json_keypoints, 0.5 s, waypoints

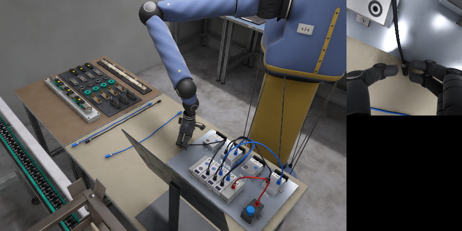R 524 -492 25, 0 -4 -100, 99 -12 0, 22, tips 0 -23 158, 15 22 160, -15 21 160. Base. Camera 1529 -245 1087, -73 -23 -65, -31 95 2
{"arm": {"points": [524.5, -486.7, 145.0, 503.2, -489.1, 25.1, 545.2, -494.2, 25.2], "thumb": [0.0, -23.2, 158.3], "index": [15.2, 21.8, 159.8], "middle": [-15.2, 21.4, 160.0]}, "base": [0.0, 0.0, 0.000]}

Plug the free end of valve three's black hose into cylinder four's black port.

{"arm": {"points": [523.8, -484.0, 124.0, 502.6, -486.8, 4.0, 545.1, -491.9, 4.3], "thumb": [0.0, -23.1, 158.3], "index": [15.2, 21.9, 160.7], "middle": [-15.2, 21.8, 160.2]}, "base": [0.0, 0.1, 0.001]}
